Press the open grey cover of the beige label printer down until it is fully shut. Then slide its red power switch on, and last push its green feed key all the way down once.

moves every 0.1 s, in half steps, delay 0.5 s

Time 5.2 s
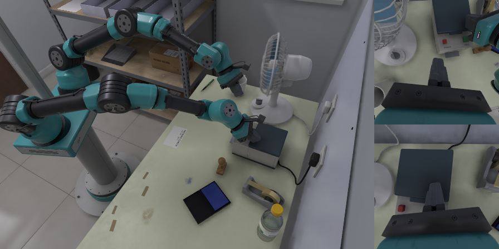C548 R552694398567572482474500403000 L541678445545577455428501430000

R471520492502498506500 L525530477493496492500
R487516499 L513514490496498495500
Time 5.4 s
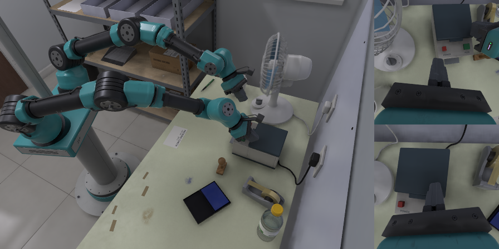C548 R548691397566573483475500403000 L545682439548574454430501428000

R496506500501500502500 L505508496
hold
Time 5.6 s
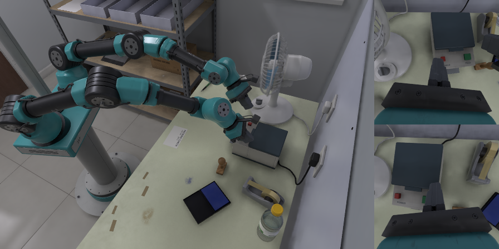C548 R542690394563576485477500403000 L551687432553570452432501426000

hold
R500514500501500502500 L502514504499500498500
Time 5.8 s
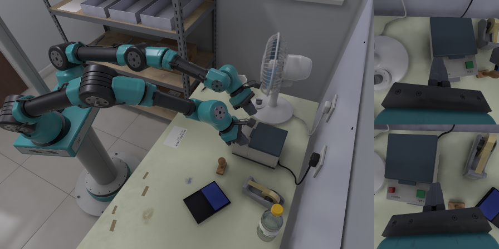C548 R538692393561578486477500403000 L554690429556567451434501425000

R500528500 L503528503
R499536503499498503500 L503532501
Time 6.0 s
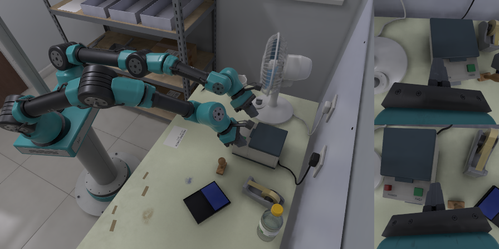C548 R537693393560579486478500403000 L555692428557565451434501425000

R500534506499498503500 L498526494497498499500
R505526511 L496514491
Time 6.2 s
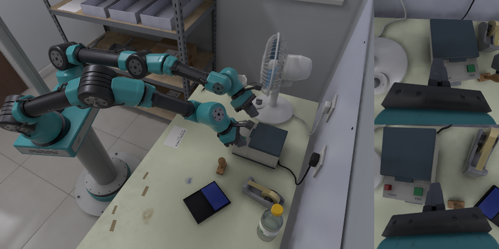C548 R537693393560579486478500403000 L555692428557565451434501425000

R508514514 L491506484498502501500
R505506511 L489502479
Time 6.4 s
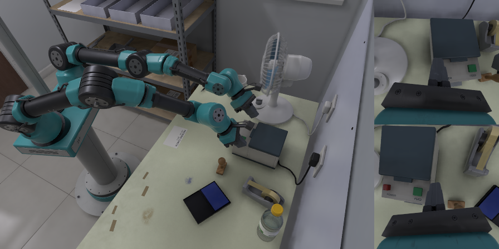C548 R537696393559579487478500403000 L556695429558565450434501425000

L487500479
L487500477
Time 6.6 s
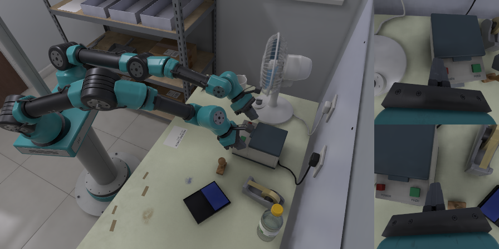C548 R537700393558580487479500402000 L556698428558564450435501424000

L489500479501502502500
L492500486
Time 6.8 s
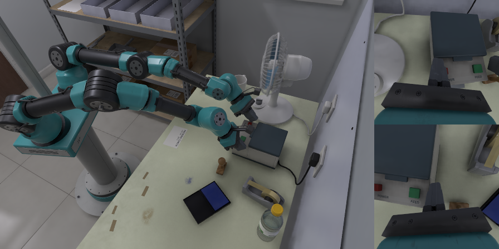C548 R538701395558580487478500402000 L555699426558564450434500425000

hold
hold
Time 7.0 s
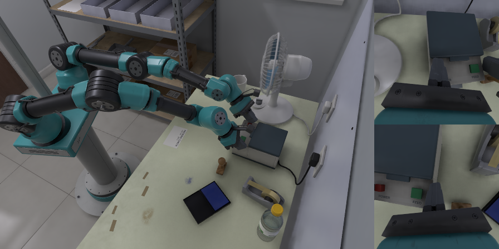C548 R538702395558580487478500402000 L554699425558564449434500425000

R499488498 L498492512501500502500
R497474493 L499482529503500503500
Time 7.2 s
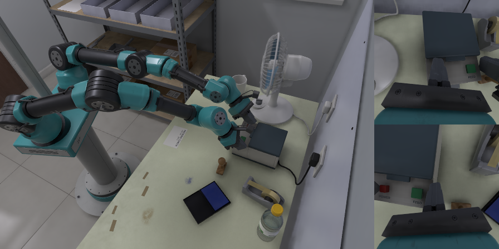C548 R538702395558580487478500402000 L553698423558564449434500425000

R498460494 L492466549504500505500
R502458506499500498500 L479454560506500509540
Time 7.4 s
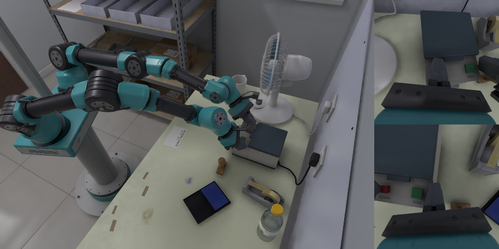C548 R538702395558580487478500402000 L552699422557565449434500425000

R514458523 L466444566506502509540
R521470535501500497500 L458444562507502508540
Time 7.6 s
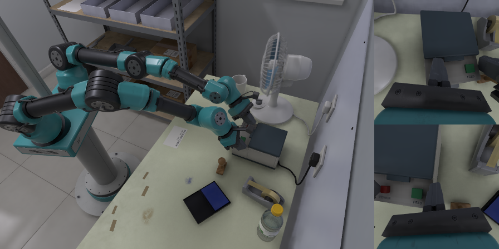C548 R538701394558580487478500402000 L552698423557565450434500425000

R524494542 L454442562507502508540
R521516535499500498500 L451446559505502507540
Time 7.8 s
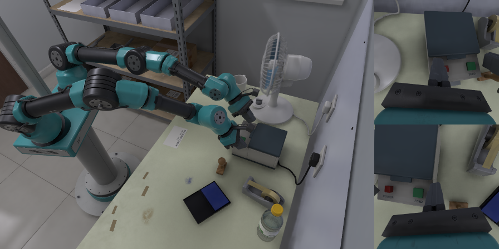C548 R537697394558580487478500402000 L551695427556567451434500425000

R514532524 L453450560504502505540
R507532512500498500500 L455452555504502505540
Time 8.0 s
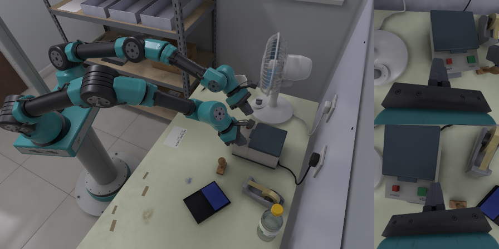C548 R538692396559579487478500402000 L548689435554569452433500425000

R502528504 L465464542502502506540
R500522500 L477476529502500504540
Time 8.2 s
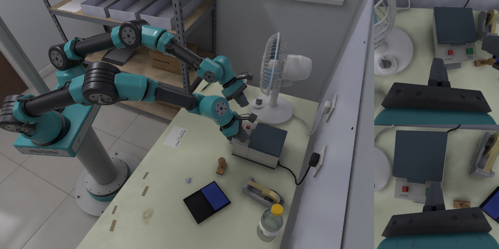C548 R540690399560579487479500402000 L545684440552571453433500426000

L488490513501500502540
R499510498 L495496504500500500540
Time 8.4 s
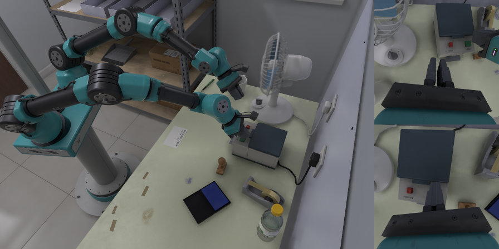C548 R542693403560579487479500402000 L539679446551573454433500426012

L501500502500500500540
L502500499500500500532
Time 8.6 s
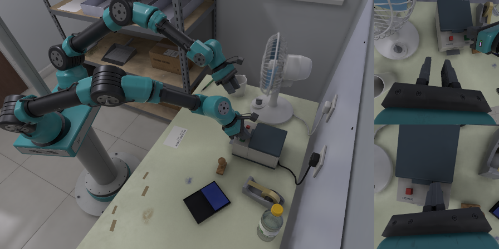C548 R543697404560579487479500402000 L535673452549574455432500427030

R500510500
hold
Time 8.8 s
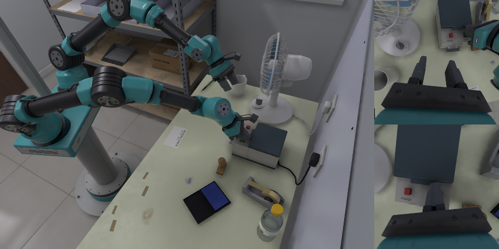C548 R543697404560579487479500402000 L533671454548575455432499426048

hold
hold
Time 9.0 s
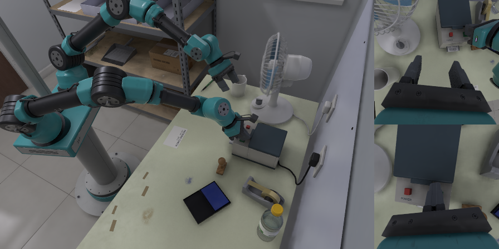C548 R543697404560579488479500402000 L532671455548575455432500427066

L502502499
hold
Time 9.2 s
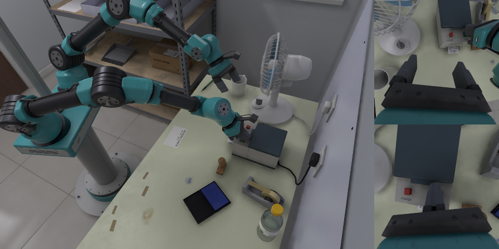C548 R543697404560579488479500402000 L532671455548575455432500427084

hold
hold
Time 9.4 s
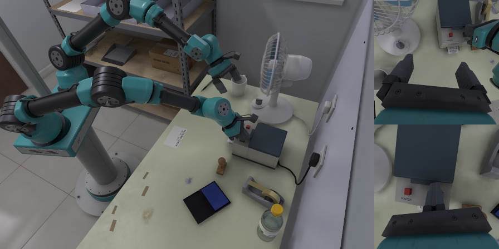C548 R543697404560579487479500402000 L532671455548575455432500427094

R495488498
R488462498501500502540
R471432497501500502540
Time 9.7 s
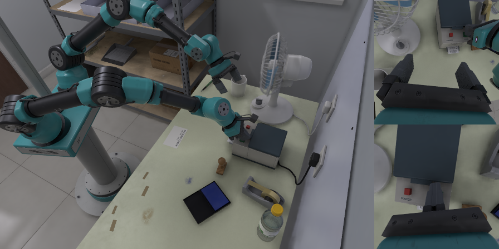C548 R543697404560579487479500402000 L533671454548575455432500427094

R451418496499500503540
R434416492500500504540
R423428492502500506540
